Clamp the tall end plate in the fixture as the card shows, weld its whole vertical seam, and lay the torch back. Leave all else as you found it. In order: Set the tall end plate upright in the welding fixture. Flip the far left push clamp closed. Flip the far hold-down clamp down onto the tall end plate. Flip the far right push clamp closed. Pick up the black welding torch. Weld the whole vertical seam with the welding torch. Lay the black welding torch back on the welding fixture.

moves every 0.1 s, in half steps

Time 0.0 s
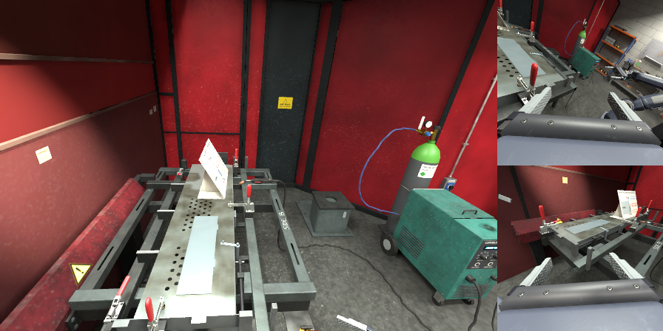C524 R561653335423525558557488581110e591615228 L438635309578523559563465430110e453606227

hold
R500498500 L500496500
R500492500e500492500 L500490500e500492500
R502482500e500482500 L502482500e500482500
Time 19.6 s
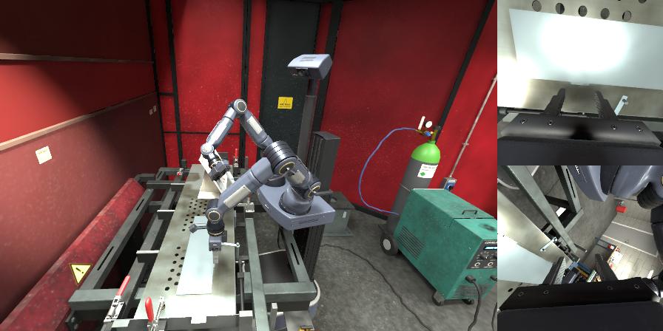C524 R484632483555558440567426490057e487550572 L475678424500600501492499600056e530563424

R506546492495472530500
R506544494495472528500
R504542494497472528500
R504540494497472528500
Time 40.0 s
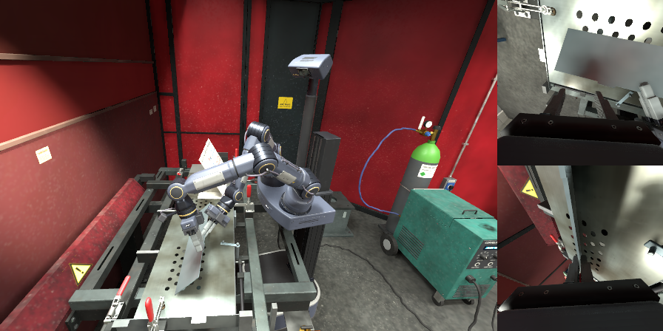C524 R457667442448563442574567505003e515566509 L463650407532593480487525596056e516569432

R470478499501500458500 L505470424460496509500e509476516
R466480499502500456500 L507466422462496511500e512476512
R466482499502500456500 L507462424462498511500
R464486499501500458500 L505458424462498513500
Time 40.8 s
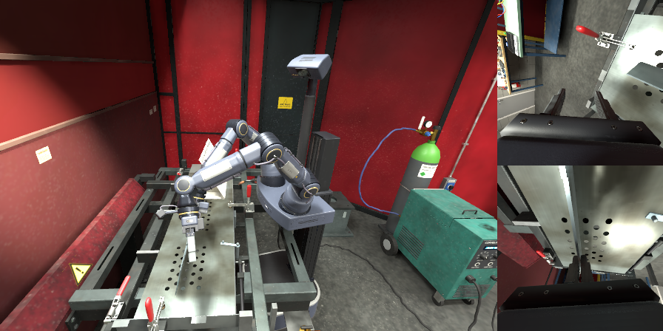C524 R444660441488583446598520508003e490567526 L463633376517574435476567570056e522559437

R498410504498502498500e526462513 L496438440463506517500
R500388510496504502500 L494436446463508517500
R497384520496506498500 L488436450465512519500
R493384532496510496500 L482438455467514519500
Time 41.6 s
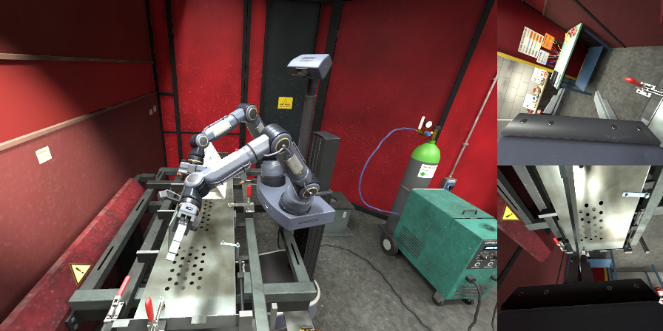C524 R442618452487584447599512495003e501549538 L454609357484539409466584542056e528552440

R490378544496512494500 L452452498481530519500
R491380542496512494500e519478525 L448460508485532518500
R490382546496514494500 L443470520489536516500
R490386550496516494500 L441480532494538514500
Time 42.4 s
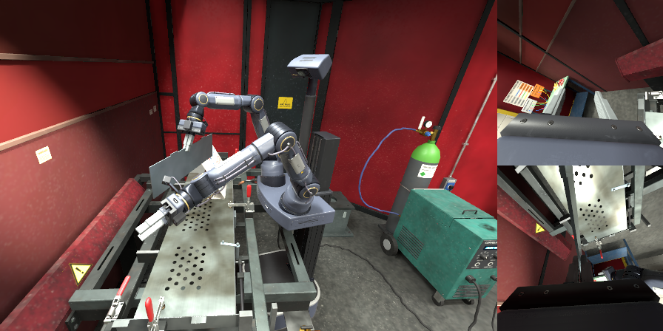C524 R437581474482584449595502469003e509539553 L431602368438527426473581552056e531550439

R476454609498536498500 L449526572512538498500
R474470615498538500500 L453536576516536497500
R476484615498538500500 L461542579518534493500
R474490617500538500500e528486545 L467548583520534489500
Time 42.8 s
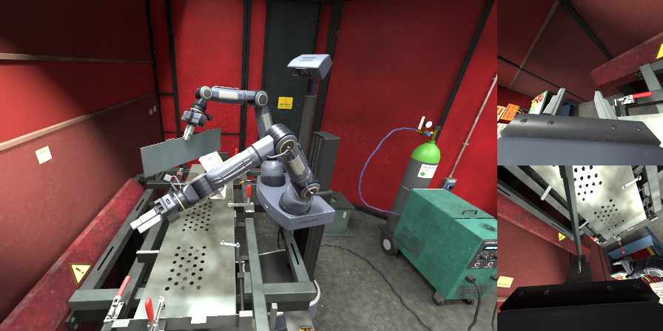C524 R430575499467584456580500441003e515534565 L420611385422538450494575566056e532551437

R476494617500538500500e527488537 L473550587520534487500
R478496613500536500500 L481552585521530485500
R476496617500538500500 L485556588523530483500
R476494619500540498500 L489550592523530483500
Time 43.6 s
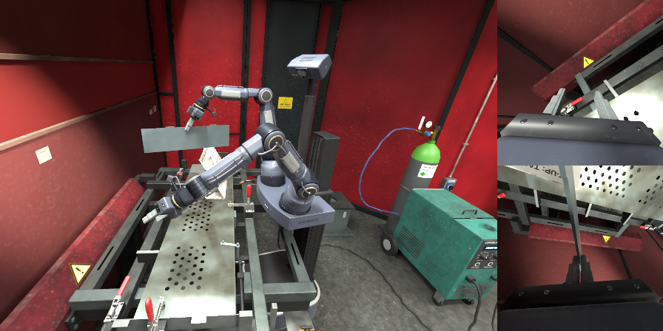C524 R419577547449584481536500407003e524532580 L415632422423564500539547579056e523553445

R480494613500538500500 L511538592523528483500
R480494615500538500500 L515534595523528483500
R482494603500534500500e494500496 L519530593525528483500
R487494586500530502500 L525528595525528483500
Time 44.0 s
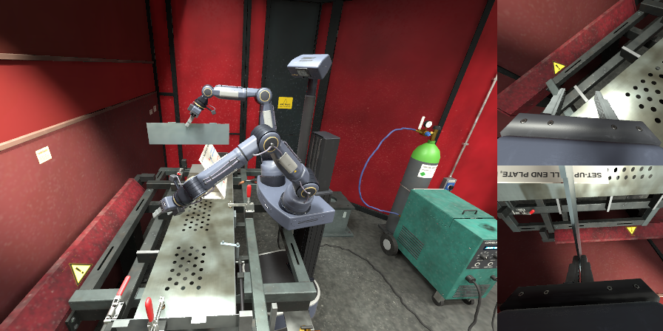C524 R414578569446584495510500401003e524532582 L417639441434571526559528576056e519555447

R494494556500520502500 L529526593525528483500
R501492526 L531522591523528483500
L533518589523528481500
L535514585523528483500
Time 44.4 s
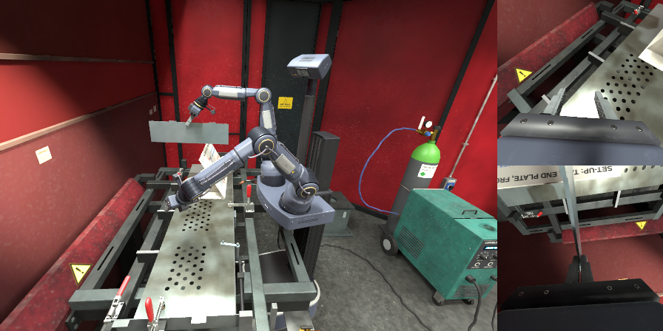C524 R413578575446584498504500400003e523532582 L423644460451572549575508565056e516557448

L541510583525528483500
L545508580525528481500
L547502576523528481500
L547500574523528481500
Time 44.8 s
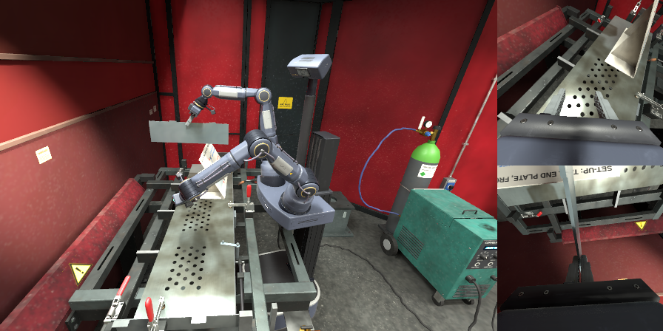C524 R413578575446584498504500400003e523532582 L432645476472567568586487549056e513561449

L550496572523528481500
L552494566523526481500
L554490562523528481500
L556488558523528481500
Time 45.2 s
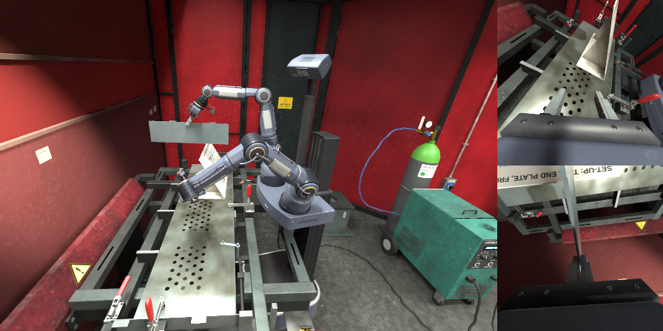C524 R413578575446584498504500400003e523532582 L442644490495558582591469528056e509564449

L556486552521528481500
L558484550521528479500
L553484544519524481500
L543484535517520485500
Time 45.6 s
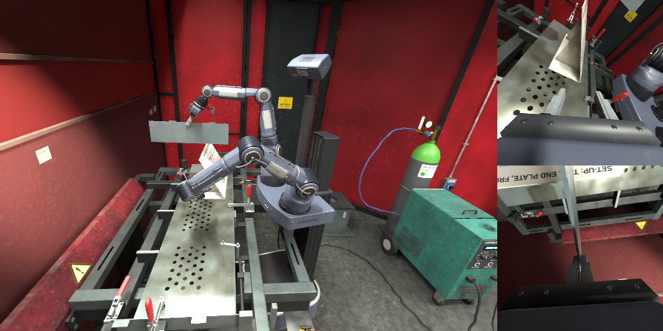C524 R413578575446584498504500400003e523532582 L452641500518545588588454506056e506568450

L531488523512514490500
L516494511
hold
hold
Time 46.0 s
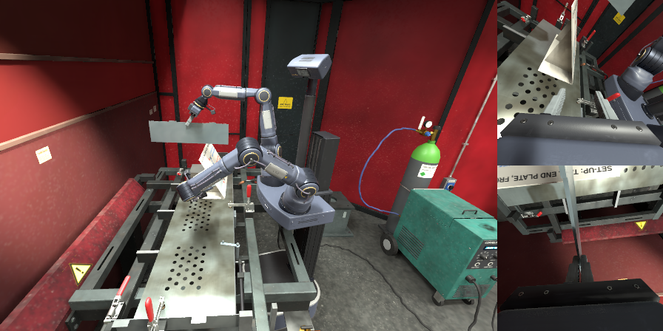C524 R413578575446584498504500400003e523532582 L455640503523541588587451500056e505569451

hold
hold
R506488496 L504498498
R506488494 L504498496
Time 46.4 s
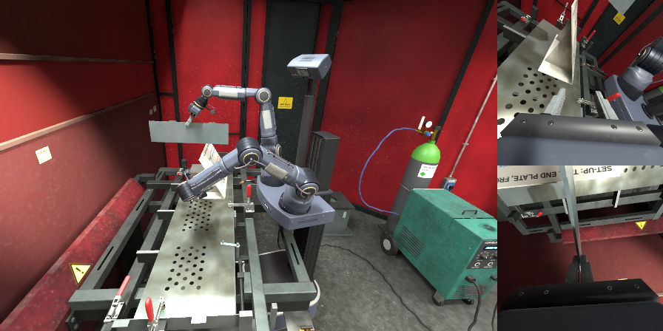C524 R413578574446584498504500400003e523532582 L455640502523541588587451500056e505569451

hold
hold
hold
hold
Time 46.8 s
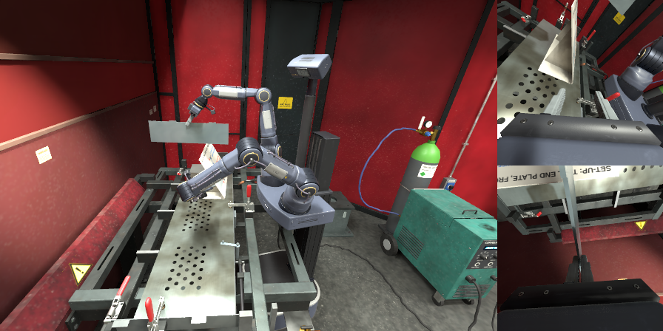C524 R413578574446584498504500400003e523532582 L455640502523541588587451500056e505569451

B500494501
B500480503
B499464505
B499451507
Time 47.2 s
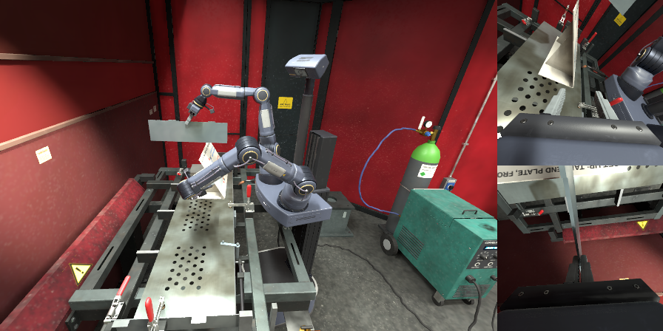C524 R411577578446584497505500400003e521532589 L453641507522541589587451501056e503569457

B499444508
B500440508
B499445507
B499454506
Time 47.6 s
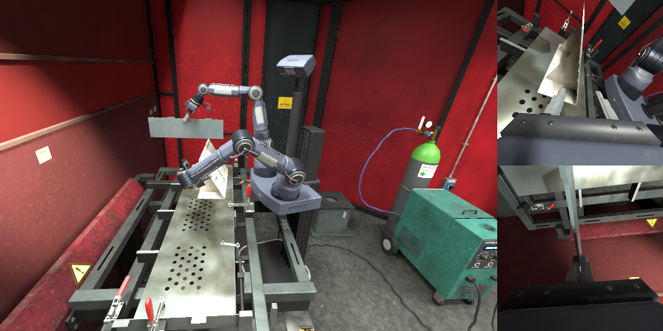C524 R401578601446584496507500400003e513532610 L446641530520541589587451503056e498569478

B499469505
R510488490 B500486502
hold
R508490494
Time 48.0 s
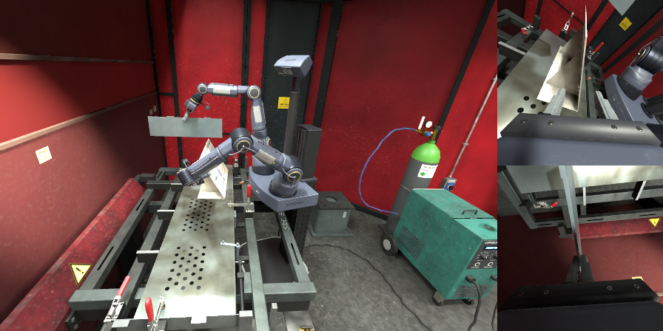C524 R400578604446584496508500400003e510532617 L445641534520541589587451503056e497569485

hold
hold
hold
hold
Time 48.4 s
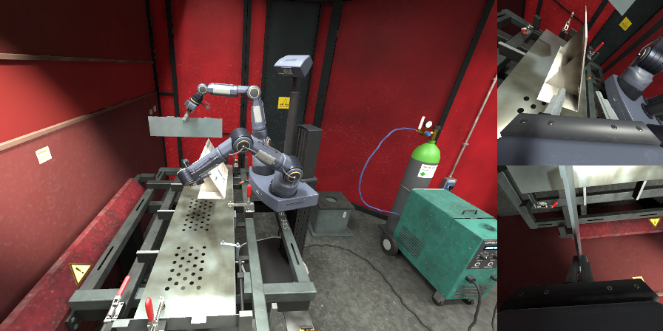C524 R400578605446584496508500400003e510532617 L445640535520541589587451503056e496569485

hold
hold
hold
hold
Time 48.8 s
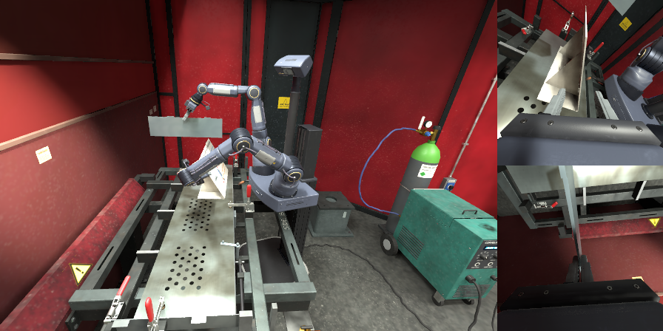C524 R400578605446584496508500400003e510532617 L445641535520541589587451503056e496569485

R507492526 L509506520500500500488
R506494558 L517516541
R507496594 L522524563
R506498608 L520526567
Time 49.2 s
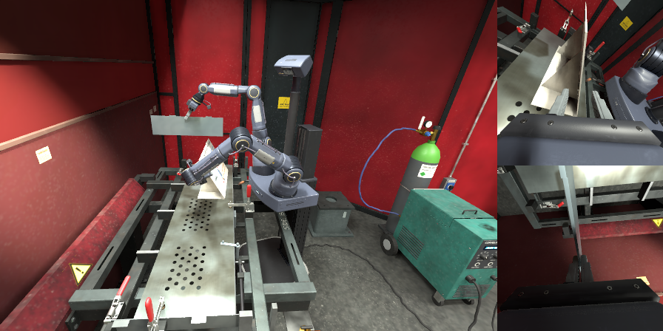C524 R400579618446584495509500400003e511533622 L447644544520541589587451503044e496569487

R506496614 L518526561
R504496614 L514522551
R505494596502504502500 L513516536
R506494572 L511512526
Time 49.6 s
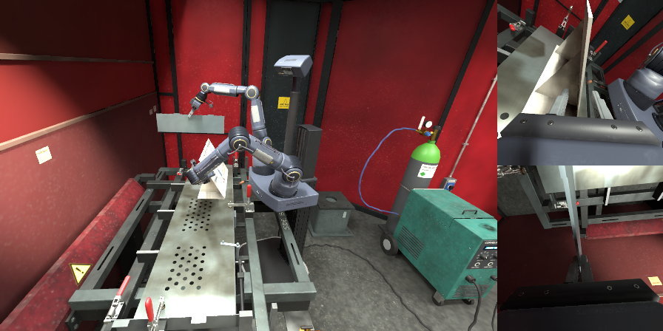C524 R400580640445584496508500400003e509534626 L450649554520541589587451503044e494570491

R507492538 L508506514
R506492512
hold
R506490496500500500500
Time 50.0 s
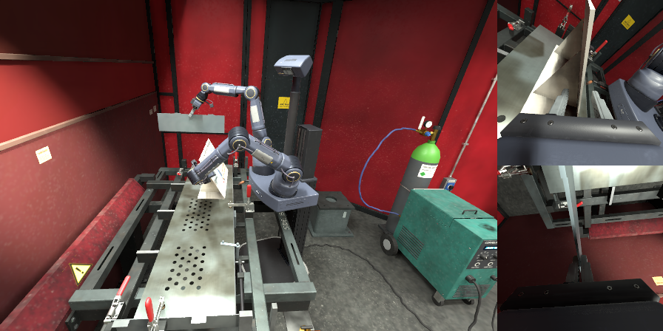C524 R400580643445584496507500400003e508534626 L450650555520541589587451503044e493570492

hold
hold
R506490508 L504498498500500500460
R507490516 L504498498500500500460
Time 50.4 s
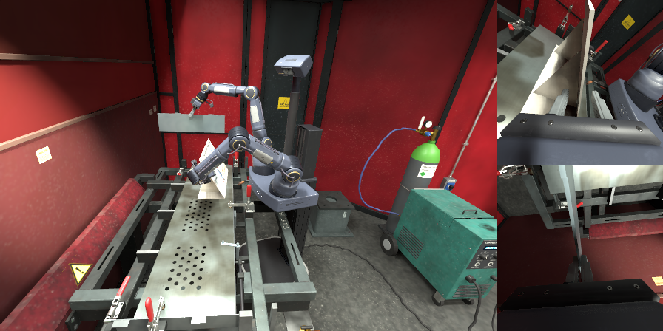C524 R400580644446584496508500400003e508534626 L450650555520541589587451503044e493570492

R511490528 L504498498500500500460
R513490532
R513492536 L502498498500500500463
R511492534
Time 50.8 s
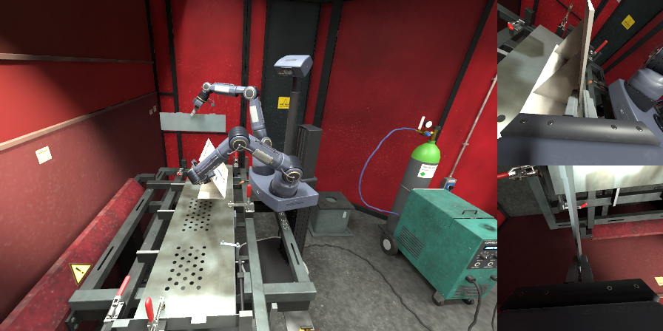C524 R401580651446584496508500400003e508534627 L450649555520541589587451504003e493570492

R511492536
R511490536 L504498496
R513492536 L505498480
R513492534500500502500 L507498458
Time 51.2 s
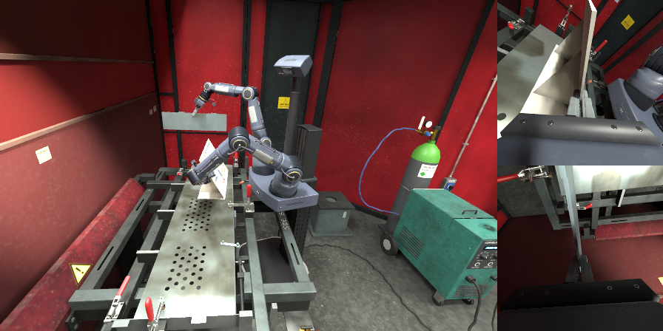C524 R402581659446584496508500400003e506535628 L450649553520541589587450503003e494570491

R513490534 L508496436
R513490536 L509496424
R513492538 L509496418
R515498541 L509498416
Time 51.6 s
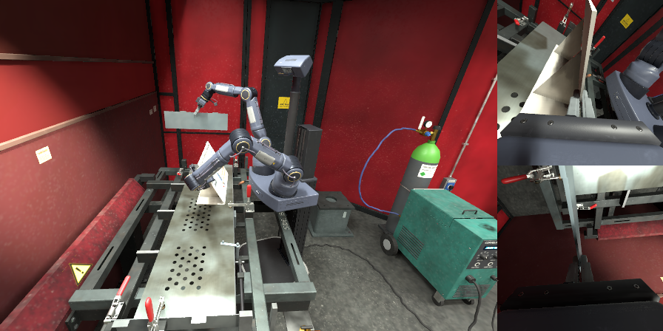C524 R404581667445584495508500400003e504536629 L451649537520541589587450503003e496570485

R525512535504500500500 L509496420
R537528529506500500500 L509498420
R547546516508502500500 L508498430
R554560502508502500500 L508498446
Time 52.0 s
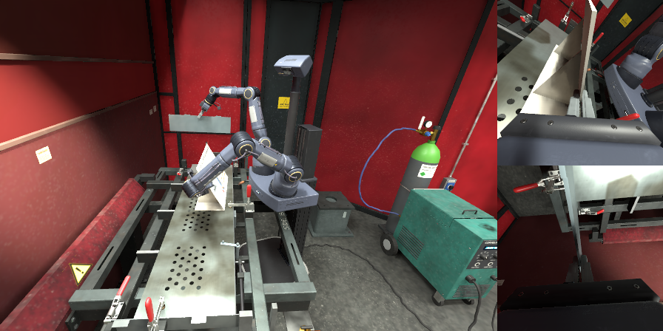C524 R410590673444583500507505400003e508535631 L453649523520541589587450503003e498572478

R558566492508500498500 L505496470
R558570490508498498500
R556568492508500498500
R552566492510500498500
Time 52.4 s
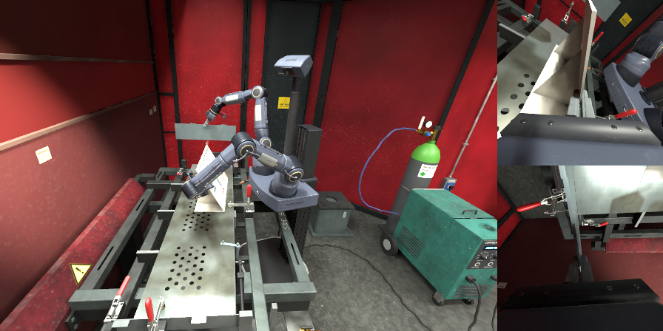C524 R420606672444583505507511401003e521535637 L453649520520541589587450504003e499572477

R548568492510500498500
R538566493508498500500
R528566499506498500500
R518562501506500498500
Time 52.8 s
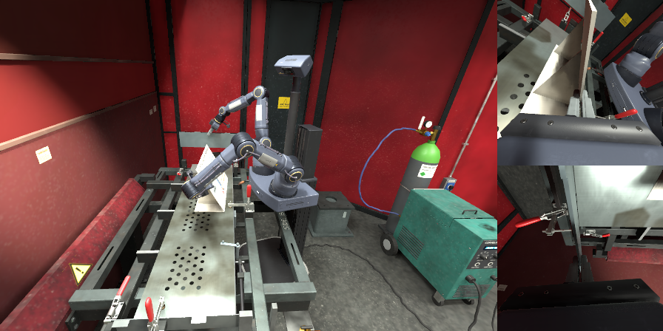C524 R427622671444582508508516402003e524535639 L453649520520541589587450504003e499572477

R510560504506502498500
R508560508506500498500
R506556514506500498500 L504498498
R506556514
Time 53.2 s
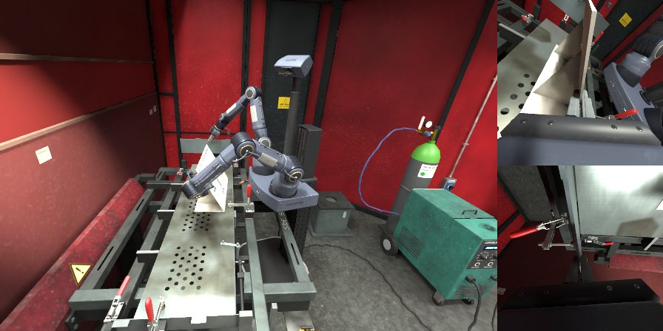C524 R427635672444582511508519402003e511535633 L453649520520541589587450504003e499572477

R506550512504502498500
R506538508
R506518504
hold
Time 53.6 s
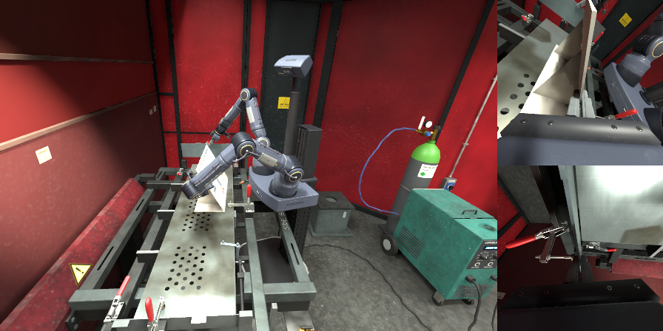C524 R427643674445582512508520402003e503538634 L453649520520541589587450504003e499572477

hold
L504498498502500502500
R504490498502500502500
hold
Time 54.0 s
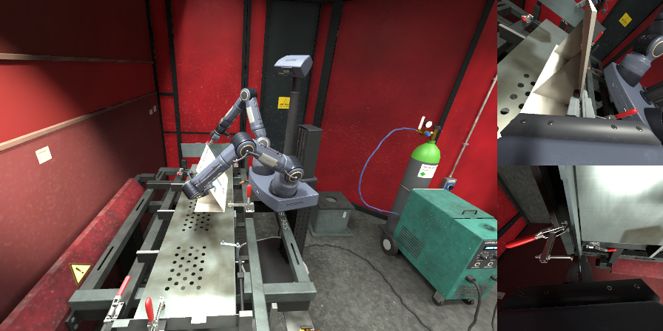C524 R427643674444582513508520402003e503538634 L453649520520541589587451504003e499572477

hold
R506492500
hold
R504498500502498500500
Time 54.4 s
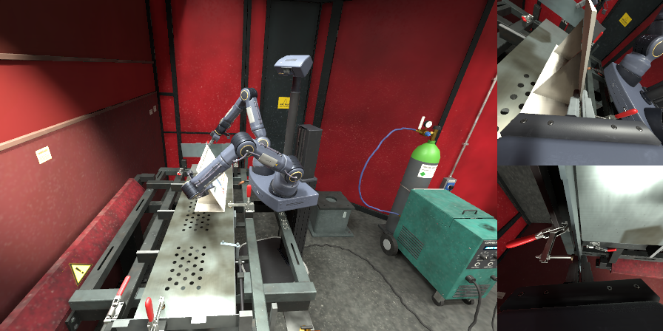C524 R427643674444582513508520402003e503537634 L453649520520541589587451504003e499572477

R504510502
R504524504e472516509
R504536508e462520513
R506538510e461524517
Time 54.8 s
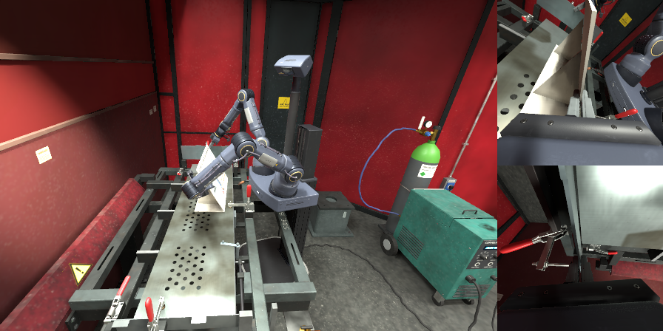C524 R426650675444582512509520402003e499540636 L453649520520541589587451504003e499572477

R506530514496500498500
R505518518488500498500
R503510520484500499500
R501506524484500499500
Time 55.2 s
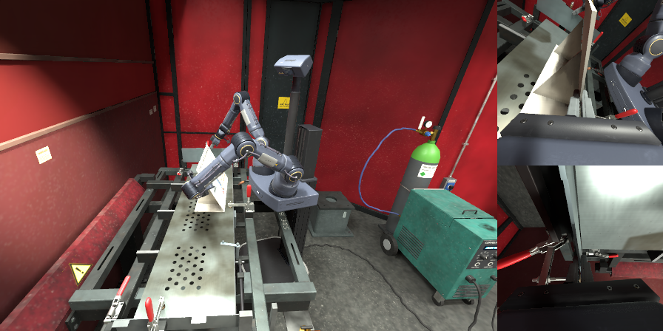C524 R426655679445583504509510401003e491544639 L453649520520541589587451504003e499572477

R501504520486500500500
R503506518490500500500
R504510514494500502500
R504512508
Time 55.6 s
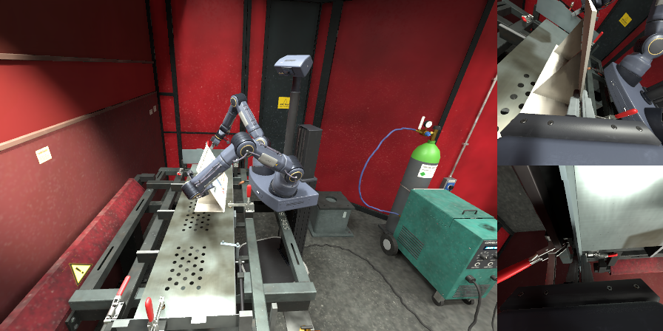C524 R426659682445584496509501400003e486549642 L453649520520541589587451504003e499572477

R504514506
R506514504504500500500
R506518506502500498500 L502498500
R504522506
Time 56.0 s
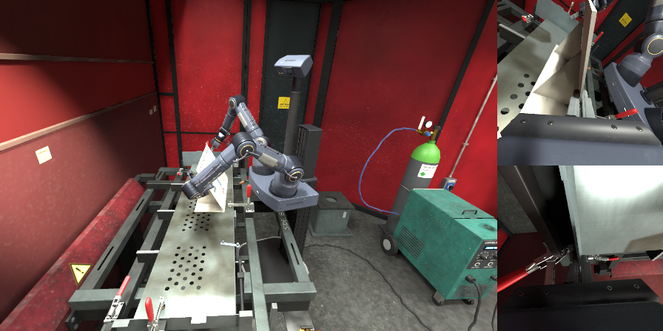C524 R426664682446584495509500400003e483552644 L453649520520541589587451504003e499572477

R504522506502500500500
R500520506
R498518506502500500500
R494514506
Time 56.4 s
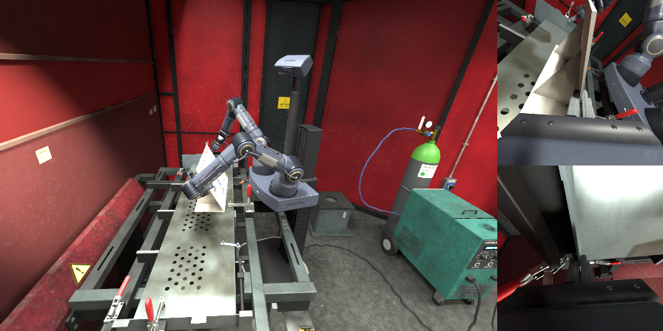C524 R424670682446584495509500400003e480556646 L453649520520541589587451504003e499572477

R490514506
R492512506
R494510506
R498506506
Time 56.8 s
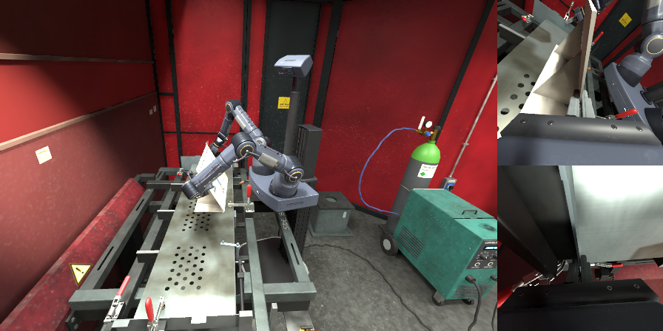C524 R422674681446584495509500400003e477559648 L453649520520541589587451504003e499572477

R502504506
hold
R508498506
hold
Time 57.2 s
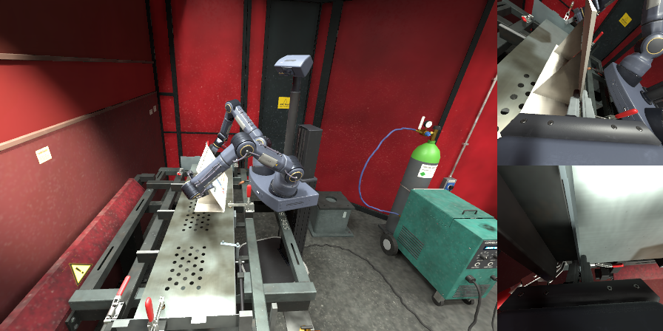C524 R421675681445583496508500400003e477560648 L453649520520541589587451504003e499572477

hold
R508496506
R510494506
R512494506
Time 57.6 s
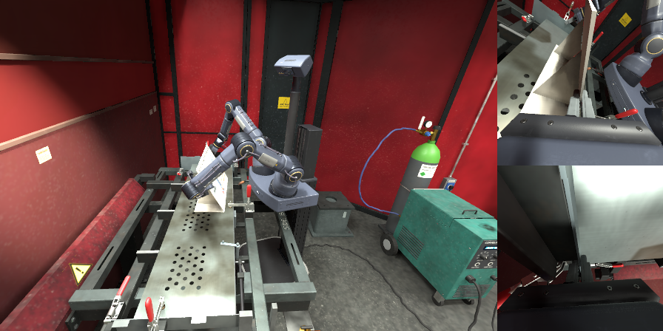C524 R421675681445583496508500400003e477560648 L453649520520541589587451504003e499572477

R514494506
hold
R514496506
hold
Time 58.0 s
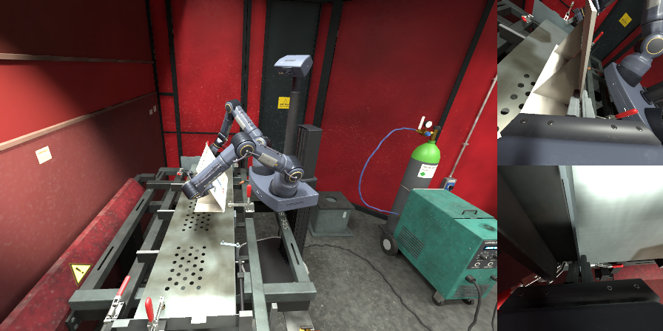C524 R422675681445583496508500400003e477560648 L453649520520541589587451504003e499572477

hold
R512494506
R512492504
hold
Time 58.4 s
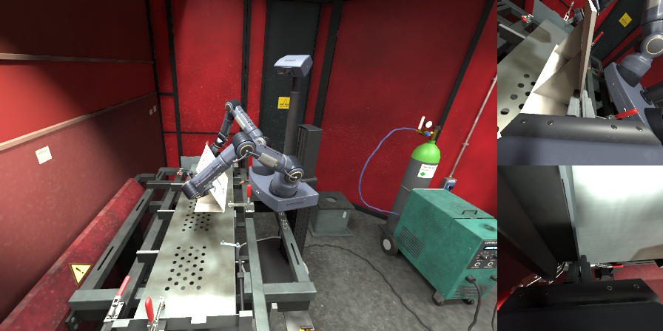C524 R422675681445583496509500400003e477560648 L453649520520541589587451504003e499572477

hold
R510494506
R510496506
hold
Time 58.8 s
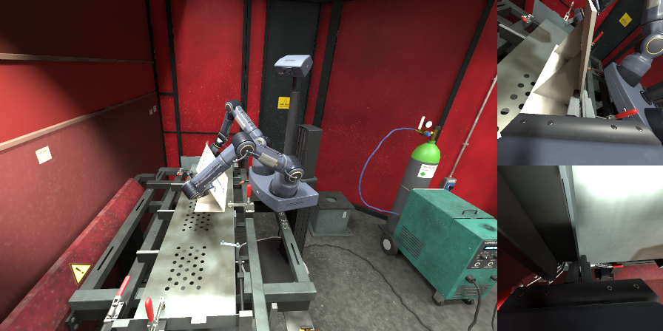C524 R422675681445583496509500400003e477560648 L453649520520541589587451504003e499572477

R508498506
hold
hold
R512494506
